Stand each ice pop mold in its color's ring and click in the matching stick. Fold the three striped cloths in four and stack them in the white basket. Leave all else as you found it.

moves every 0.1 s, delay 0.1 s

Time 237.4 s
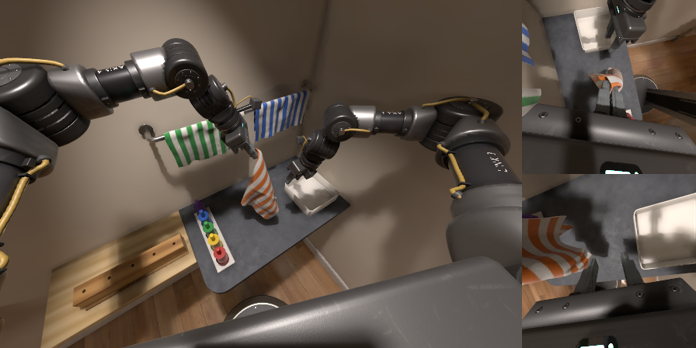C549 R530634359474595516584514553040e606554332 L496595352547588505512500401002e412533313 E489549

hold
hold
hold
hold
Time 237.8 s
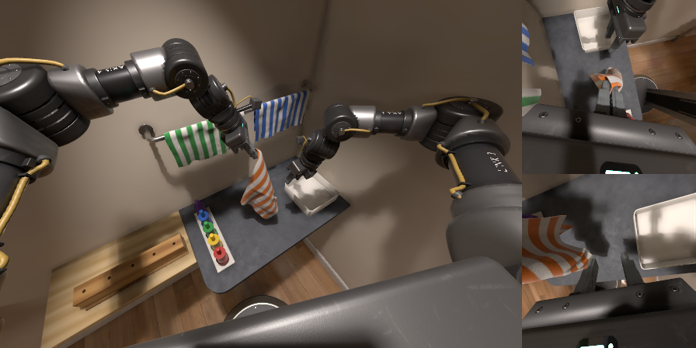C549 R530634359474595516584514553040e606554332 L496595352547588505512500401002e412533313 E489549

hold
hold
hold
hold
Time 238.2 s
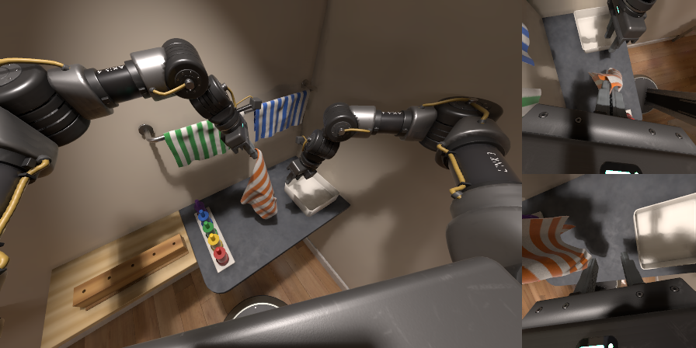C549 R530634359474595516584514553040e606554332 L496595352547588505512500401002e412533313 E489549

hold
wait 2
R498500500501496499500
R497500501501493499503 L500500499500501500500
R496500503502489499500 L501500498500502500500
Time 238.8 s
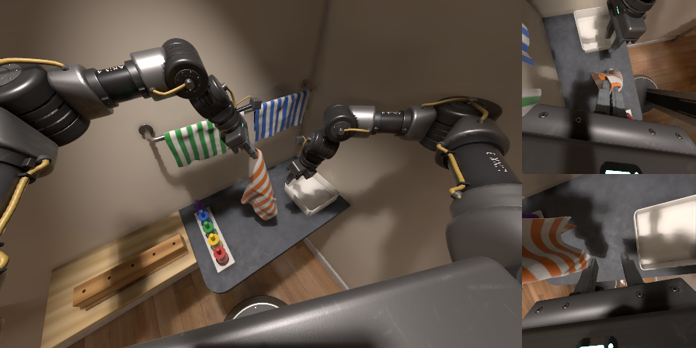C549 R530634359474595516582513556040e605554332 L496595352547588505511500401002e412533313 E489549

R496499504502487500500 L501500498500503500500
R495499503502485500495 L501500497500503500500
R496500503502485499494 L501500497500503500500
R495500504503484499500 L501500497500503500500
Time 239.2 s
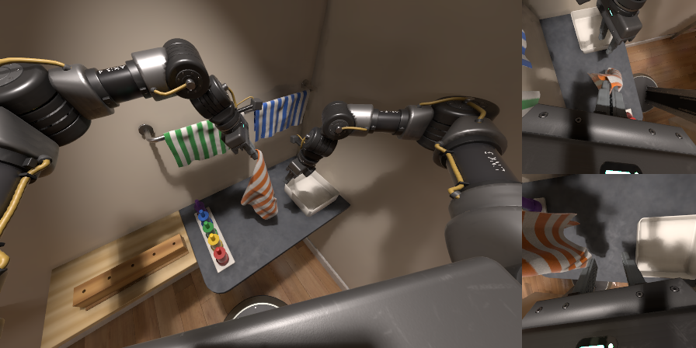C549 R528634360471595513570511570043e604554333 L496595351547588504508500400002e413533313 E489549

R495500504503484499497 L500500498500503500500
R495499504502485500500 L500499498500503500500
R495499503502485500500 L501499497
R495500504503485499500 L501500497500502500500
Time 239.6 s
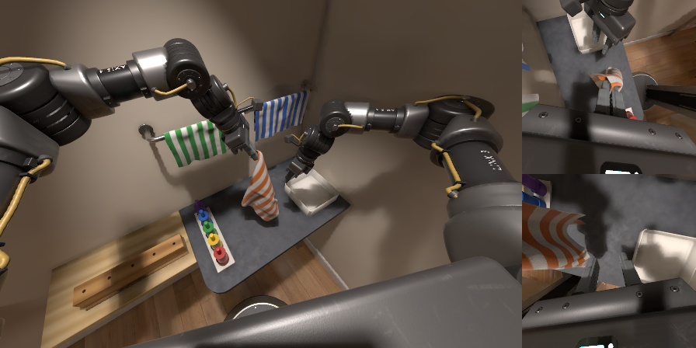C549 R526634362470595510554508584036e603554333 L497595350547588502504500400002e413532313 E489549

R495500503503485499500e493495504 L501500497500503500500
R495500504502485499503 L501500497500503500500
R495499503502485499497 L501500498500503500500
R495500503502485499500 L501500498500503500500
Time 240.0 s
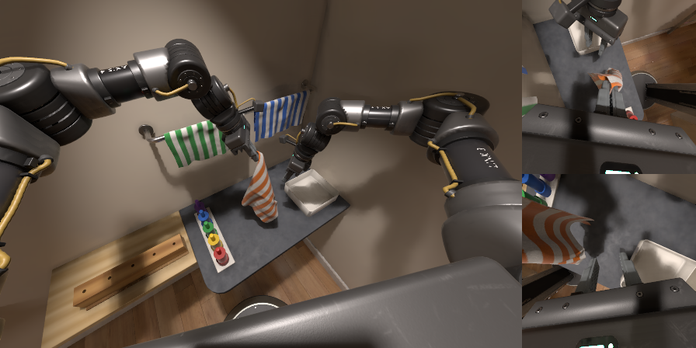C549 R524634363469595507535505594039e600552335 L497595349547588500501500400002e413532314 E489549

R496500503503485499493 L501500498500503499500
R496500504503485500500 L501499497500503500500
R496499503502485500500 L500500497500503500500
R496499502501486502500 L501499497500503500500
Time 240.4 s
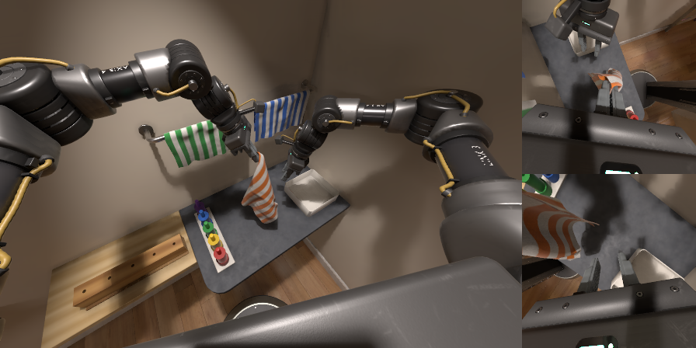C549 R523634365469595504515501599032e597552336 L498595348547588498497500400002e414532314 E489549

R496499501500487505500 L501500497
R497499500499488508500 L501500497500502500500
R497499499498489510500 L501500498500503500500e500496499
R498499497497489510500 L501500498500503500500
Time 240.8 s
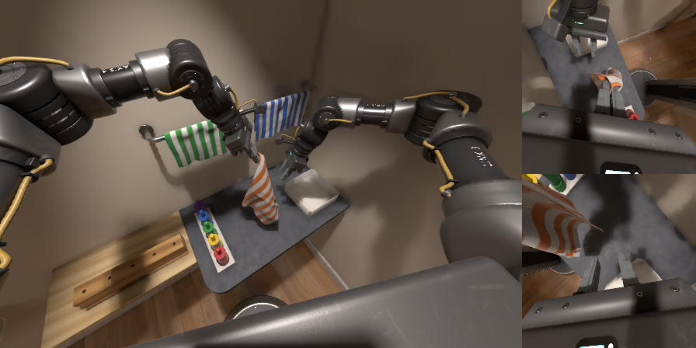C549 R521633365462592497496502600032e598552336 L498595347547588497494500400002e414532314 E489549

R498499497497489510500 L501499497500503500500
R497499497497489510500 L501500497500503500500
R497499497497489511500 L500500497500503500500
R497499497497489511500 L500500498500503500500
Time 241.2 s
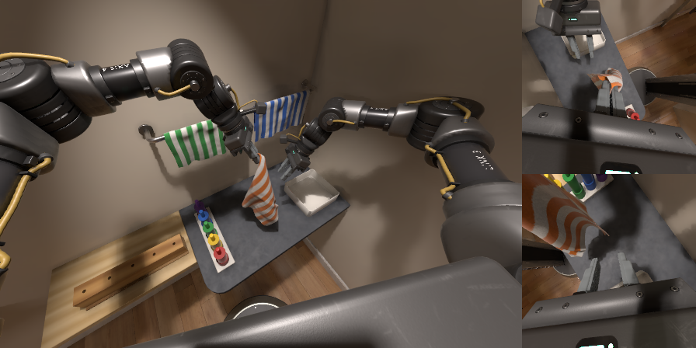C549 R520633364450586487481504598032e600555335 L498595347547588495490500401002e415531313 E489549

R498498497497489510500 L501500497500503500500
R498498497497489510500 L502500497500503500500
R498498497497489510500 L501500497
R498498497497489511500 L500500497500502500500
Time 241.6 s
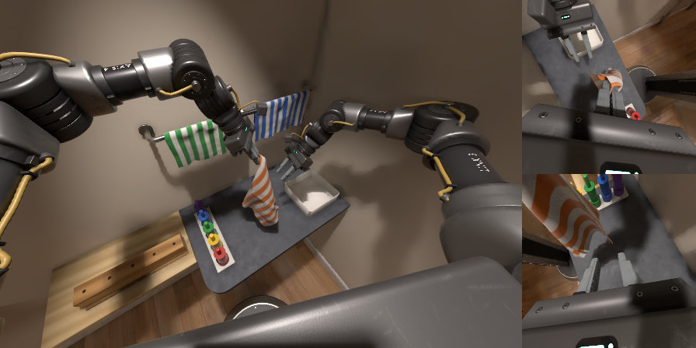C549 R519632363441577475465504594032e600558334 L499595346547588493486500401002e415531313 E489549

R498498497497489511500 L500500497500503500500
R498498497497489510500 L501500498500503500500
R498498497497489510500 L501499498500503500500
R499498498498491508500
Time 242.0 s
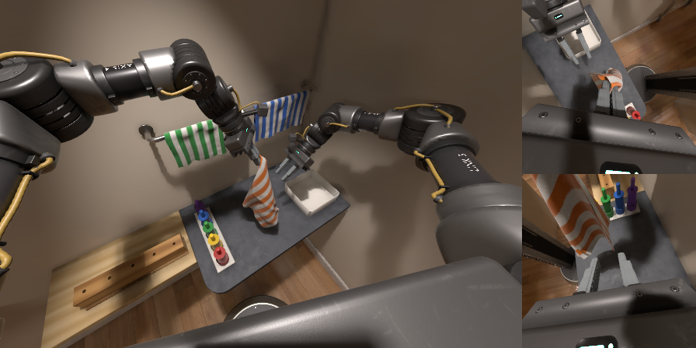C549 R518632362436567463451502587032e597559336 L499595345547588492483500402002e416530314 E489549

R500499498499494506500 L500500498500502500500
R499499499499497503500
R500500499
hold
